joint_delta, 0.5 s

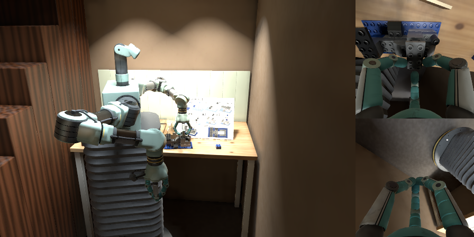R joints 68 124 -82 134 -115 87 84, 149 -518 170, 1 -1 -100, 14 99 0, 0, tips 0 -6 146, 7 6 146, -6 6 147. L joints 78 60 -95 127 -124 85 67, 372 234 85, -1 -18 -98, 90 42 -9, 30, tips 0 26 133, 21 -13 133, -16 -9 131. Torso joints 410. Base. Camera 107 -1402 810, 13 93 -34, 99 -14 -1

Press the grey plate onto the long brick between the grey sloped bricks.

Rt500503498i495498498m504497498 L481496495492486484506485t500497499i496506498m500500500 B500500500
